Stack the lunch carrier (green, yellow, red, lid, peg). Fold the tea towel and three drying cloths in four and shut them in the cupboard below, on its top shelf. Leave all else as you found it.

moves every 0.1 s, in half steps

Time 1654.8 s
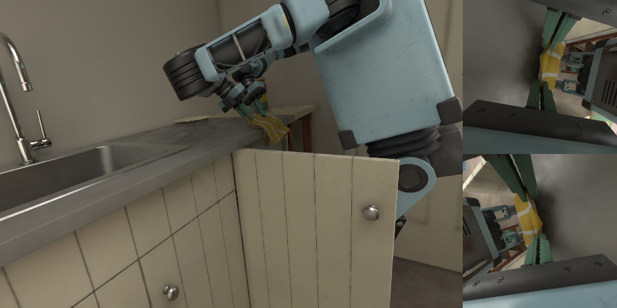C515 R527531494527586456430549552003e572459559 L515532478558581499569450448005e475490401

R480510516e492512494 L480510516498500499500
R480508516e493508495 L480508516
R480508517e493506495 L480506516
R482510516e493508495 L482508516
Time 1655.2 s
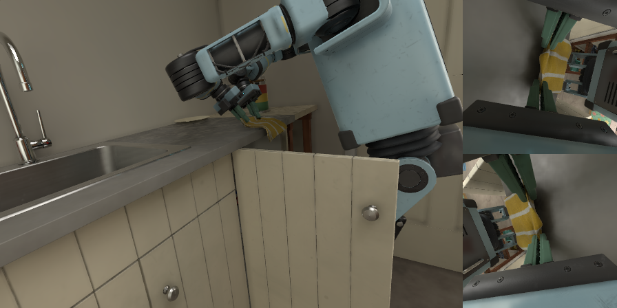C515 R522533497528585456431550552003e571461558 L511534481558581499569450448005e476490404

R483508514e493506495 L483506514
R484506513 L484506513
R490506509 L488506508
R493504506 L493502506
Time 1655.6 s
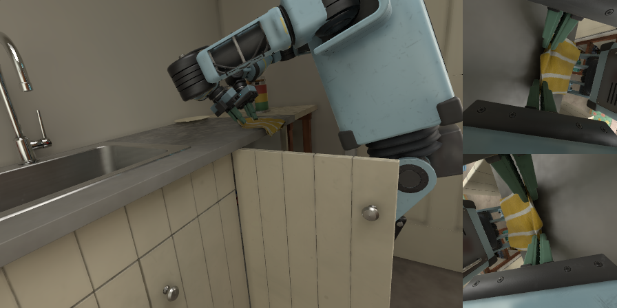C515 R520533499528585456431550552004e569463557 L508535483558581499569450448005e476490407

hold
hold
hold
hold
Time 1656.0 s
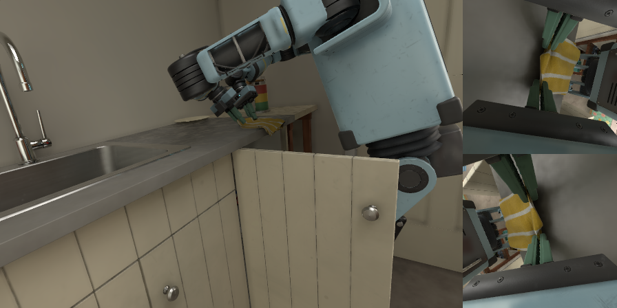C515 R519534499528585456431550552004e569463556 L508535484558581499569450448005e476490407

hold
hold
hold
R498502504 L497500501
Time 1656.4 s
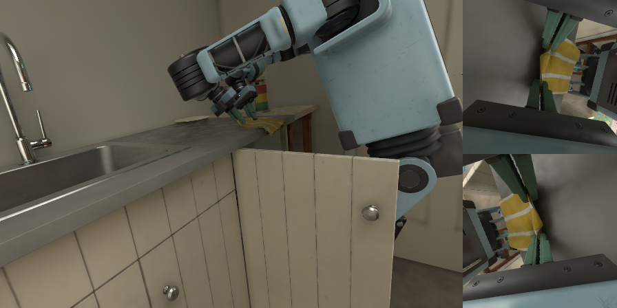C515 R519533499528585456431550552004e569463556 L508535484558581499569450448005e476490407

R496502505 L497500503
R490500509 L492498508
R485498511 L486496512
R481498514 L483496514e500488515
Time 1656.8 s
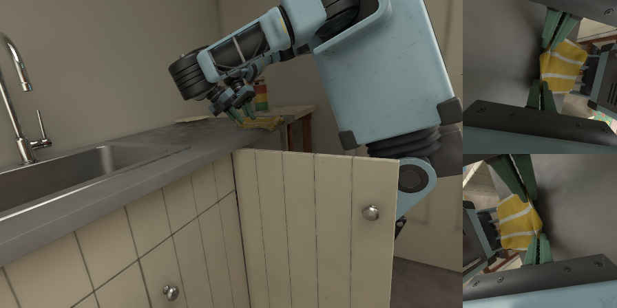C515 R517533501528585456431550552003e569463556 L506535485558581499569450448005e476490408

R480498516 L482498516
R480498516 L480500516
R480498516 L480500516
R480500516 L482500516
